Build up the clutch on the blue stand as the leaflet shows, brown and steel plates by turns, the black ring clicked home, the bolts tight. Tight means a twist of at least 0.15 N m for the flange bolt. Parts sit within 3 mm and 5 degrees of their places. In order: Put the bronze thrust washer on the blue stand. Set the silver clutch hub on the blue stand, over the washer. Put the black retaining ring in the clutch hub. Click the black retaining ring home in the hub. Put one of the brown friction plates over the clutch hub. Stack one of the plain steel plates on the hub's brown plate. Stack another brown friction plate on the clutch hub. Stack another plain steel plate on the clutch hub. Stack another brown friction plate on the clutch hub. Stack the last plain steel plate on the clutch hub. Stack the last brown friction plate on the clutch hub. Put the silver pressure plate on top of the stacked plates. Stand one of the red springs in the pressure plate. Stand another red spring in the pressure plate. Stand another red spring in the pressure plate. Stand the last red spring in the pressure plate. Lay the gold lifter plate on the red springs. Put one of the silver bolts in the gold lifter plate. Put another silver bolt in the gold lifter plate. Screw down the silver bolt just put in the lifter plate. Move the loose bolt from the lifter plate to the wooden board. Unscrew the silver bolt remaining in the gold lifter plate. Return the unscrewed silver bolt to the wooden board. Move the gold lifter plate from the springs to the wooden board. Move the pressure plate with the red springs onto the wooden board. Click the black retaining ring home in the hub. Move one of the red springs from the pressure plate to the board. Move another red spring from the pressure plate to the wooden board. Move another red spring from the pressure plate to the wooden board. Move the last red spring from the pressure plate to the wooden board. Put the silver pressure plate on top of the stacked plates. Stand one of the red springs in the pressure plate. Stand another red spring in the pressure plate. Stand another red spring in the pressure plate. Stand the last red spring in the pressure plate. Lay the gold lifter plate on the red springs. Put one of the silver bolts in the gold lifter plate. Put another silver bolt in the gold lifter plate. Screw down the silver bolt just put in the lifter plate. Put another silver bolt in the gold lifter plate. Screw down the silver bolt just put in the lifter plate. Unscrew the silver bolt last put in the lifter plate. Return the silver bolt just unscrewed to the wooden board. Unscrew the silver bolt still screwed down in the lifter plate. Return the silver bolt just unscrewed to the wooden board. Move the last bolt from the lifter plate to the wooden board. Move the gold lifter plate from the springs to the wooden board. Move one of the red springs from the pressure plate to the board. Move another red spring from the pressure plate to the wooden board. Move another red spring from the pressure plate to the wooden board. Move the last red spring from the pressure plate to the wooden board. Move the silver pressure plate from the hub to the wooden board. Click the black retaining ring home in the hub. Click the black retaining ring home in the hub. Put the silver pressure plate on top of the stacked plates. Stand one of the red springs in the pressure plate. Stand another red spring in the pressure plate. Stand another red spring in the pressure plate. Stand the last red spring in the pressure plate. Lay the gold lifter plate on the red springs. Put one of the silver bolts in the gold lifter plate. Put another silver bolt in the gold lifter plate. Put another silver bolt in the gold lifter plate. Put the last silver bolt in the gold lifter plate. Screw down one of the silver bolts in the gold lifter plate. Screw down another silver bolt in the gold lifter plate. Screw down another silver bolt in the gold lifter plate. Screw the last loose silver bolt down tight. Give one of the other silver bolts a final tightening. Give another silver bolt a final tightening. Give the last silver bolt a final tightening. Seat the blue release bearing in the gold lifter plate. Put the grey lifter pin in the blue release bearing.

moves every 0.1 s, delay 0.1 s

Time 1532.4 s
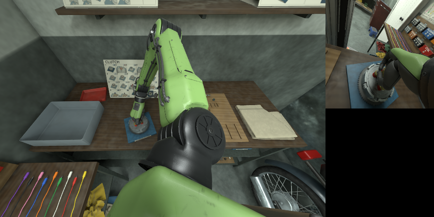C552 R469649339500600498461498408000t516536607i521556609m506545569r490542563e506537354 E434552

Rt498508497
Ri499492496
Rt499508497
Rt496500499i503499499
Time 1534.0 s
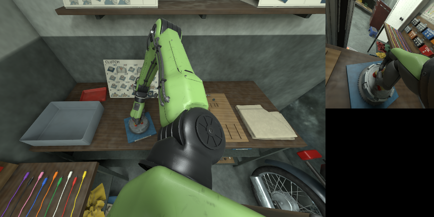C552 R469649339500600498461498408000t518535606i518556609m506545569r490542563e506537354 E434552

Rt499507497i502493497
Rt499507497
Rt498508496i502493496
Ri502493496
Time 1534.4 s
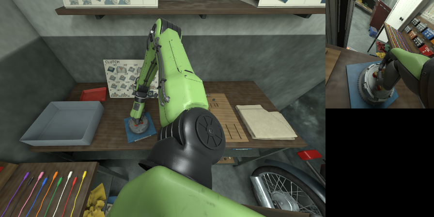C552 R469649339500600498461498408000t516535607i520556609m506545570r490542563e506537354 E434552

hold
Rt499508497i501492497
Rt498501500i502499500
Rt497499500i504502500
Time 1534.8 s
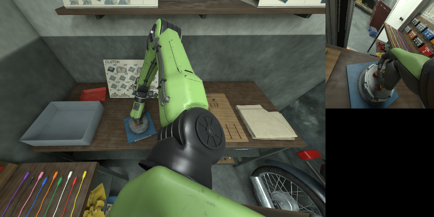C552 R469649339500600498461498408000t512537607i524554608m506545570r490542563e506537354 E434552

hold
Rt500497499i501504500
Rt504497499i496504500
Rt508497500i493503500
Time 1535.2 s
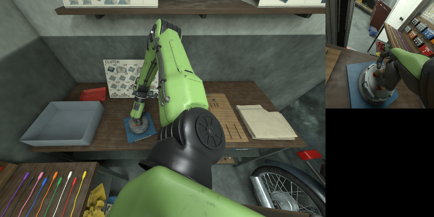C552 R469649339500600498461498408001t511535606i526558608m506545570r490542563e506537354 E434552

Rt508498500i493502500
Rt505501500i496498500
Rt502504499i499494499
Rt500507498i501491497
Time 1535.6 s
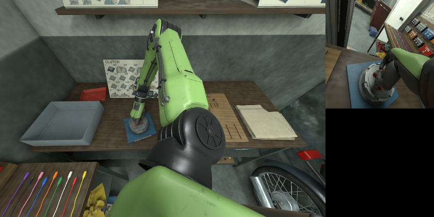C552 R469649339500600498461498408003t519533606i519559608m506545570r490542563e506537354 E434552

Rt499507498i501492497
hold
Rt499506498
Ri501493497
Rt499506497
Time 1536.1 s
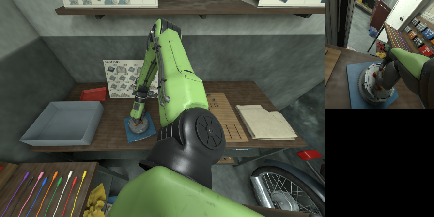C552 R469649339500600498461498408000t518536606i519557609m506545570r490542563e506537354 E434552

hold
Rt498506497i502493496
hold
hold
Rt499500500i501499500
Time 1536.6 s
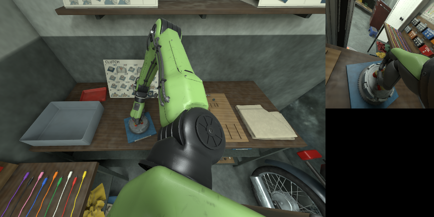C552 R469649339500600498461498408000t516536606i520556609m506545570r490542563e506537354 E434552

Rt499498499i502501499
Rt499497499i502504499
hold
Rt501498500i499503500
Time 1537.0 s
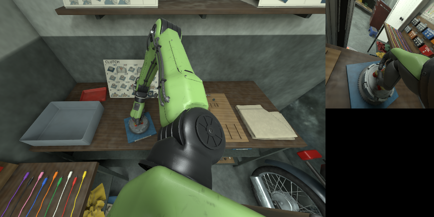C552 R469649339500600498461498408001t515535606i521557608m506545570r490542563e506537354 E434552

Rt503499500i497501500
Ri496500500
Rt503500500i498499500
Rt501503500i499496500
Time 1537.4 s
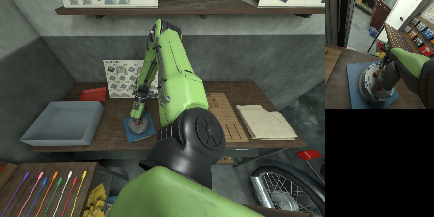C552 R469649339500600498461498408004t518533605i519560608m506545570r490542563e506537354 E434552

Rt501506499i501492499
Rt500508498i501491498
Rt499506498
hold
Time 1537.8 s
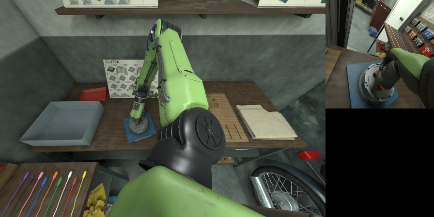C552 R469649339500600498461498408000t519535606i518557608m506545570r490542563e506537354 E434552

hold
hold
Rt499506497
hold
Ri502493496
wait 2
Rt500499500i500501500
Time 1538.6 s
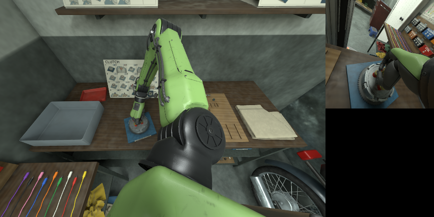C552 R469649339500600498461498408000t517536606i520556609m506545570r490542563e506537354 E434552

Rt500497499i500504499
Ri500504500
hold
Rt501499500i499501500
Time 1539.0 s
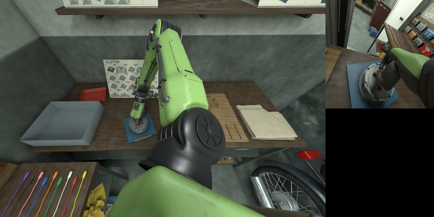C552 R469649339500600498461498408004t517534605i520560608m506545570r490542563e506537354 E434552

Ri498500500
hold
Rt501502500i500497500
Rt500504499i501493498
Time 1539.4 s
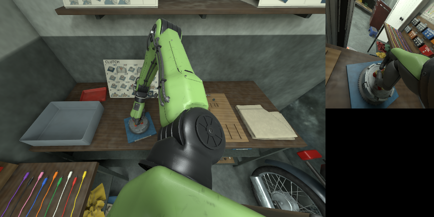C552 R469649339500600498461498408004t518533605i518560608m506545570r490542563e506537354 E434552

Rt500507498i501491497
Rt499507498i501492497
hold
Ri501493497
hold
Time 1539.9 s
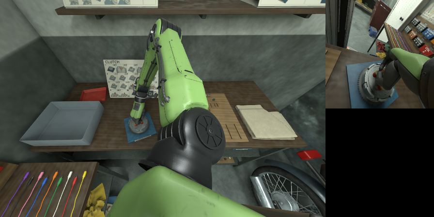C552 R469649339500600498461498408000t518536606i518556608m506545570r490542563e506537354 E434552

hold
hold
hold
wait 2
Rt501505497i501494497
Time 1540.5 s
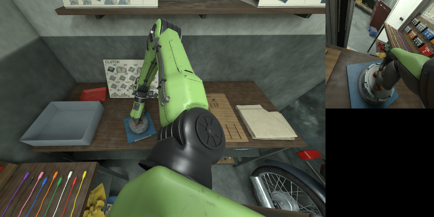C552 R469649339500600498461498408000t518536606i518556609m506545570r490542563e506537354 E434552

Rt501502498i501498498
Rt500498499i500503499
Rt500497500i500504500
hold
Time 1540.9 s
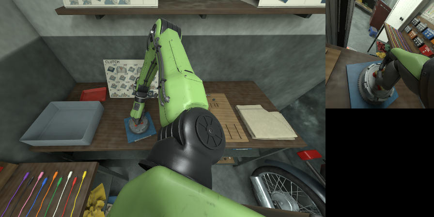C552 R469649339500600498461498408001t518535605i519557608m506545570r490542563e506537354 E434552

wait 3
Rm500500501
Rt499499500i499501499m500499503r500499503
Ri499502499m500499504r500498504
Rm500500502
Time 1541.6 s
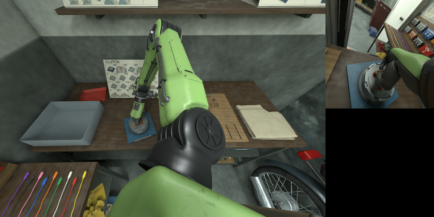C552 R469649339500600498461498408004t518533606i518560608m506544571r490542563e506537354 E434552

R500499499500500500500i500501500m500500502
hold
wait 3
Rt500505500i500495500
hold
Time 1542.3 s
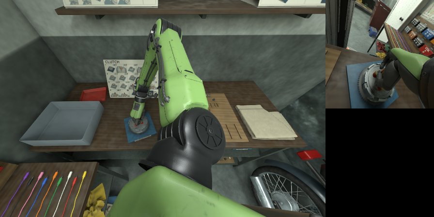C552 R469649339500600498461498408006t517532606i518562608m507544574r490540566e506537354 E434552

hold
Rt500500501i500495500
Rt500496500i500495500
Rt500496500i500498500
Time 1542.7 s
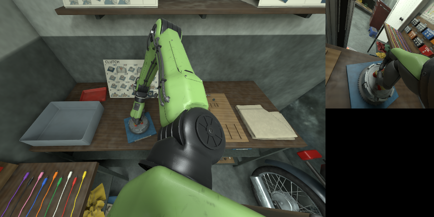C552 R469649339500600498461498408000t517536607i518557608m507544574r490540566e506537354 E434552

Rt500500498i500499498m500500499r500500499
Rt501505498i501497497m500500497r501500497
hold
Ri501496498m500500497r500500497
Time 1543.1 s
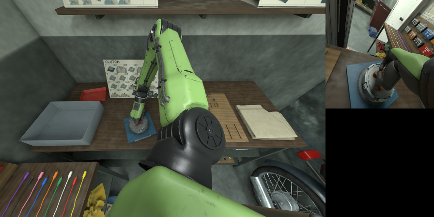C552 R469649339500600498461498408000t517535605i519556608m507544573r490540565e506537354 E434552

Ri501495498m500500497r500500497
Rt500504499m500500497r500500497
Rm500500497r500500497
Rt500504498m500500497r500500497
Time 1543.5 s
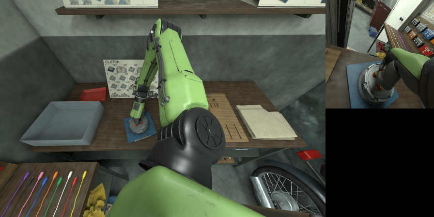C552 R469649339500600498461498408000t518535606i519556608m507544569r490540561e506537354 E434552

hold
Rm500500497r500501497
hold
Rm500500497
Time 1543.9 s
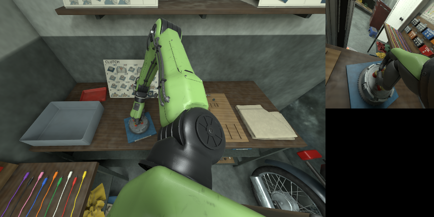C552 R469649339500600498461498408000t518535606i519556608m507544566r490541558e506537354 E434552

Rm500501498r500501499
hold
hold
Rr500502499
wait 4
Rt500503499i500498499m500500501r500500501
Rt500498500i500504500m500500502r500499502
Ri500505500m500500503
Rt501497500m500500503r500499502
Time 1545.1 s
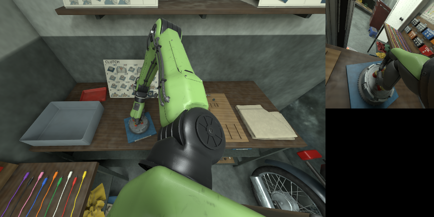C552 R469649339500600498461498408000t517535606i519556608m507545564r490543556e506537354 E434552

Rt502498500i499502500r500500502
Rm500500502r500500502
Ri499499500r500500502
Rt501502499i500497499m500500502
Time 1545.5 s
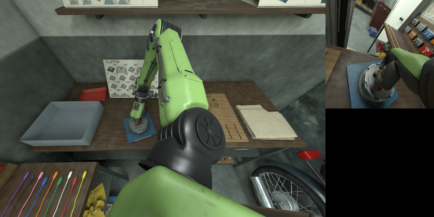C552 R469649339500600498461498408005t519533606i518561608m507545567r490543559e506537354 E434552

Rt500505499i501493499
Rt500508498i501491498
Rt498507499i501492498r500500501
Rt498506498
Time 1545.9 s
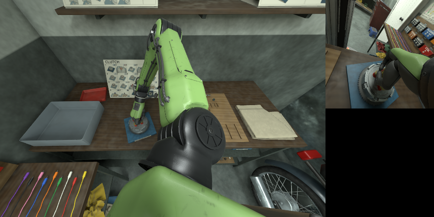C552 R469649339500600498461498408000t519535606i518556608m507545569r490543560e506537354 E434552

Ri502494497m500500501
Rt498507497i502494497
Rt498507497i503493497
Rt497507497
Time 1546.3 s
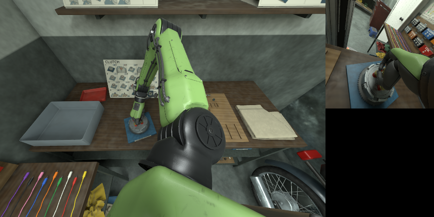C552 R469649339500600498461498408000t517536607i520556609m507545570r490543561e506537354 E434552

Rt498508497
Rt498508497i500493497
hold
Rt497502499i503498499
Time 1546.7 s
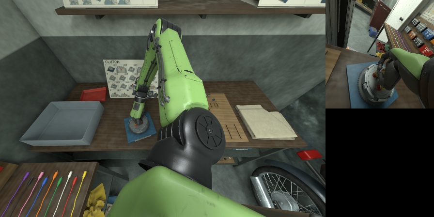C552 R469649339500600498461498408000t513537607i524555609m507545570r490543561e506537354 E434552

Rt495499499i503501499
Ri503503500
Rt499497499i501504500
Rt505497499i497505500
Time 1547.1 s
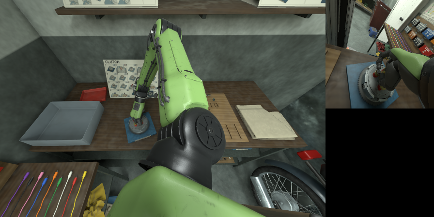C552 R469649339500600498461498408000t509536606i527556608m507545570r490543561e506537354 E434552

Rt509497500i492504500
Rt510498500i492503500
Rt507500500i495499500
Rt503503499i499495499
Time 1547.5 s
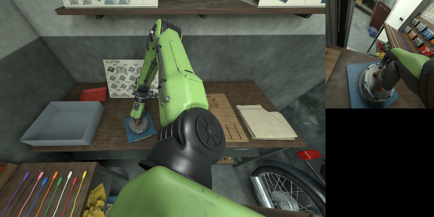C552 R469649339500600498461498408004t518533606i519560608m507545570r490543561e506537354 E434552

Rt500507499i500491498
Rt498507498i501491497
hold
hold
Rt498507497i502493497
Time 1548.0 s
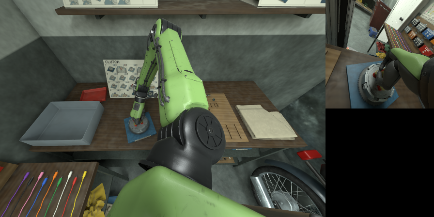C552 R469649339500600498461498408000t518535606i518556608m507545570r490543561e506537354 E434552

hold
Rt497508497i503493497
hold
Rt498509497i502492497
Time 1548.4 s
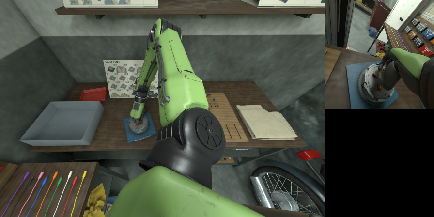C552 R469649339500600498461498408000t516536607i522556609m507545570r490543561e506537354 E434552

Rt498509497
R500500500t496502499i501498499
Rt495500499i502501499
Rt495499499i503503500
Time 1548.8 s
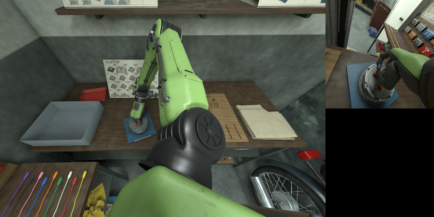C552 R469649339500600498461498408000t512537607i525554609m507545570r490543561e506537354 E434552

Rt498498500i502503500
Rt503497500i498504500
Rt508497500i493504500
Rt510497500i491504500
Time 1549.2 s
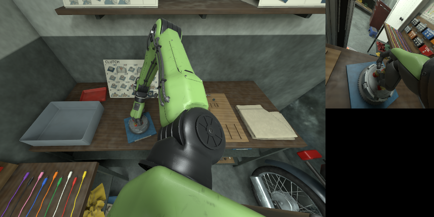C552 R469649339500600498461498408001t511535606i526558608m507545570r490543561e506537354 E434552

Ri494501500
Rt504502499i497497499
Rt501506498i500492498
Rt500508498i501491498
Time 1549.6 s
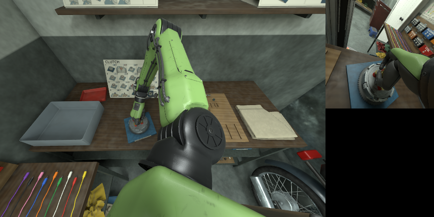C552 R469649339500600498461498408002t519534606i518558608m507545570r490543561e506537354 E434552

Rt499506498i501493498
Rt498506498
Rt498507497i502493497
hold
Rt498507497i503493497
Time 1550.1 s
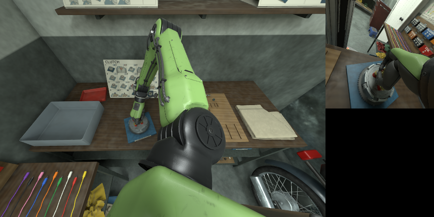C552 R469649339500600498461498408000t518535607i519556609m507545570r490543561e506537354 E434552

Rt497508497
Ri502492497
Rt499508497
hold
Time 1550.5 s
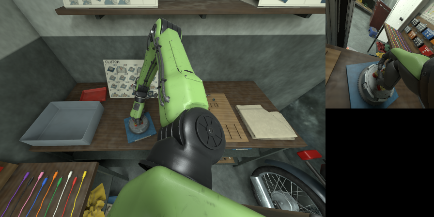C552 R469649339500600498461498408000t514536607i523555609m507545570r490543561e506537354 E434552

Rt497501499i502500499
Rt495499499i503502499
Rt496498499i503503500
Rt500497499i500504500
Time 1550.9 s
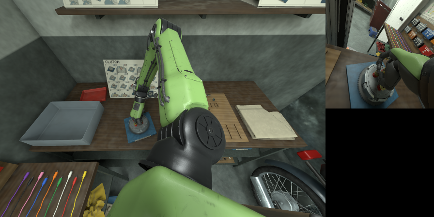C552 R469649339500600498461498408000t510537606i526554608m507545570r490543561e506537354 E434552

Rt506497500i495505500
Rt510497500i491504500
Rt509498500i492503500
Rt506501500i496498500
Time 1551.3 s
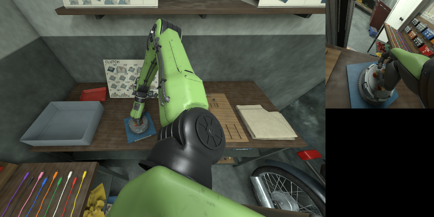C552 R469649339500600498461498408003t514534606i523560608m507545570r490543561e506537354 E434552

Rt502504499i499494499
Rt500507498i501491498
Rt498507498i501492497
hold
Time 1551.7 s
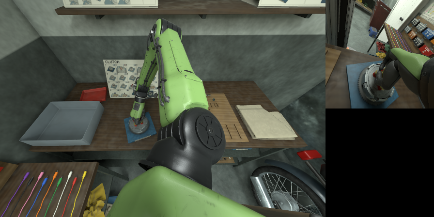C552 R469649339500600498461498408001t520535606i518557608m507545570r490543561e506537354 E434552

hold
Rt498507497i502493497
Rt498507497i503493497
Rt497508497
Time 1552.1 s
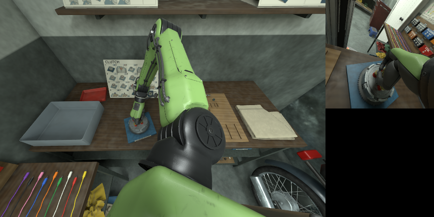C552 R469649339500600498461498408000t517535607i519556608m507545570r490543561e506537354 E434552

Ri502492497
Rt498509497
Ri500492497
Rt498502499i502498499
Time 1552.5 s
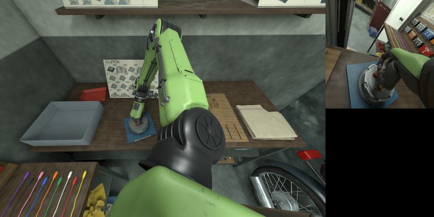C552 R468648339500600498461498408000t512537607i524555609m507545570r490543561e506537354 E434552

Rt497499499i503501499
Rt496498499i503503499
Rt498497499i501504500
Rt503497500i497505501
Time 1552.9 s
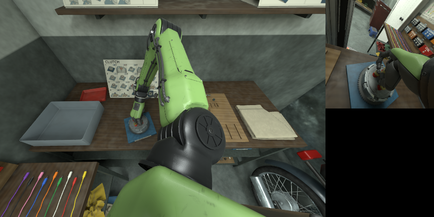C552 R469649339500600498461498408000t509536606i527556608m507545570r490543561e506537354 E434552

Rt509497500i493504500
Rt511498500i492503500
Ri494500500
Rt503503499i498496499
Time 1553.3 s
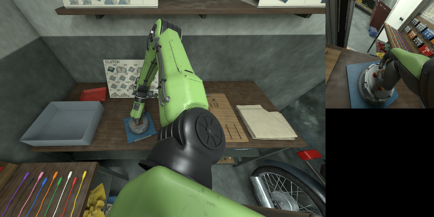C552 R469649339500600498461498408004t518533606i520560608m507545570r490543561e506537354 E434552

Rt500506498i500492498
Rt499508498i501491497
Rt498506499i501493498
Rt498506498
Rt498507497i502493497
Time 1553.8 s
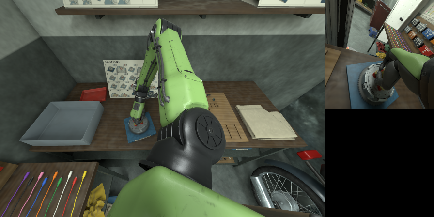C552 R469649339500600498461498408001t519535606i518556608m507545570r490543561e506537354 E434552

Rt498507497
Rt498508497i503493497
Rt497508497
Rt498508497i502492497
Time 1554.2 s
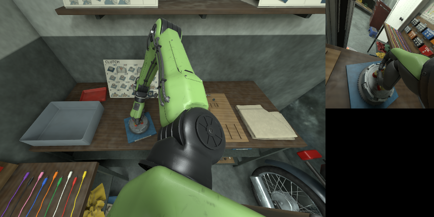C552 R469649339500600498461498408000t516536607i521556609m507545570r490543561e506537354 E434552

Rt499508497
Rt500508497
Rt496501499i502500499
Rt494499499i503503499
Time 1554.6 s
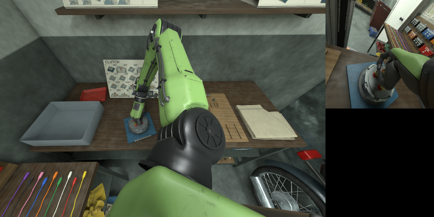C552 R469649339500600498461498408000t513537607i525554609m507545570r490543561e506537354 E434552

Rt496498499
Rt501497499i499505500
Rt507497500i494504501
Rt510497500i491503500
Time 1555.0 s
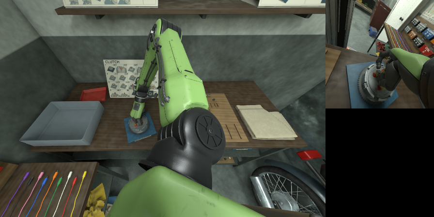C552 R469649339500600498461498408001t509535606i528557608m507545570r490543561e506537354 E434552

Rt509499500
Rt505501499i497498499
Rt501505499i499493499
Rt500507498i501491498
